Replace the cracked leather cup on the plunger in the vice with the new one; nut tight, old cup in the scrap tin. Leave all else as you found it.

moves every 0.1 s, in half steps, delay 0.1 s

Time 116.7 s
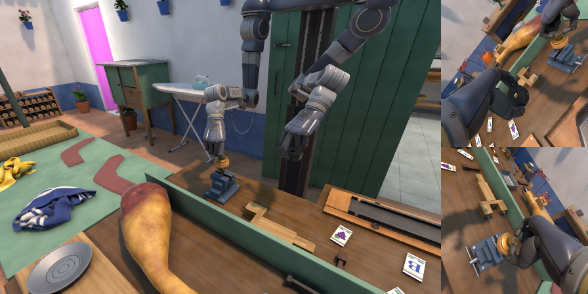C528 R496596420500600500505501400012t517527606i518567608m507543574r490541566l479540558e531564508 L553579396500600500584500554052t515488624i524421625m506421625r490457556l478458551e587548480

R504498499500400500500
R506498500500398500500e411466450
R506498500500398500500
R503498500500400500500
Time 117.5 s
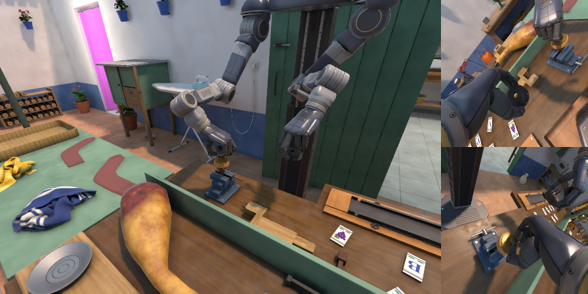C528 R496595419500600500600500502012t517527606i518567608m507543574r490541566l479539559e500548484 L553579396500600500584500554052t515488624i524421625m506421625r490457556l478458551e587548480

R504498502500454500500
R504500502500486500500i500495500
Ri500495500
Rt500496500i501495500
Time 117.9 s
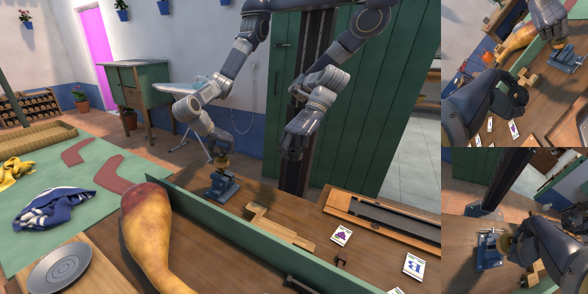C528 R497595419500600500591500541006t517531606i518562608m507543574r490541566l479539559e498542476 L553579396500600500584500554052t515488624i524421625m506421625r490457556l478458551e587548481

Rt500500499i500498499
Rt501504498i501495497m500500498r500500498l500500498
R500500500500516500500t501509496i501492495m500500497r500500497l501500497
R498498501500554500500i502492495m500500497r500500497
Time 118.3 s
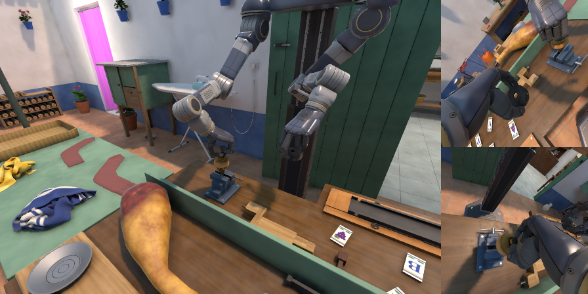C528 R497595420500600500591500540005t517531606i518560608m507543573r490541565l478539559e498542476 L554579396500600500584500554052t515488624i524421625m506421625r490457556l478458551e587548480

R498498501498586501500t501509497i502489495m500500497r500500497l501501497
R498500501498598501500m500500497r500500497
R498500504500602500500m500500497r500500497l500500498
R498500504500602500500t500509496i502489494m500500497r500500497l500500498
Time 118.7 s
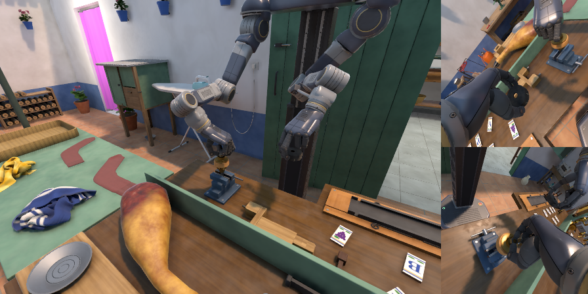C528 R497595419500600500599500486004t518532606i518560608m507543569r490540561l479540555e503551487 L553579396500600500584500554052t515488624i524421625m506421625r490457556l478458551e587548480

R498500504500600500500
R500500503500600500500m500500497r500501497l500501498
R501500504500600500500
R501502504500600500500
